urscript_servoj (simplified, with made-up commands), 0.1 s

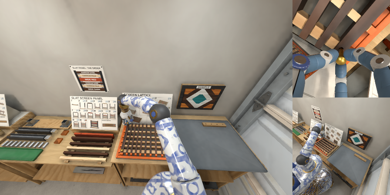R joints -16 59 38 61 -35 70 -46, 560 335 79, 0 -1 -100, -13 99 -1, 10, tips 0 -13 145, 11 6 146, -12 6 146. Torso joints 508. Base. Camera 27 155 747, 80 3 -60, 4 -100 0
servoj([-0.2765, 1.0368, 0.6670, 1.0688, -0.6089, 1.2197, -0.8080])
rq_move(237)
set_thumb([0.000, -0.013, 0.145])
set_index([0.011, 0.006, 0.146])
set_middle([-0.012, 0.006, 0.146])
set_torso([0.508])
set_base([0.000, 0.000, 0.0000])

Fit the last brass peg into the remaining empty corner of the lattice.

servoj([-0.2706, 1.0353, 0.6656, 1.0878, -0.6120, 1.1948, -0.8031])
rq_move(255)
set_thumb([0.000, 0.000, 0.138])
set_index([-0.006, -0.004, 0.135])
set_middle([0.005, -0.004, 0.135])
set_base([0.000, 0.000, 0.0001])
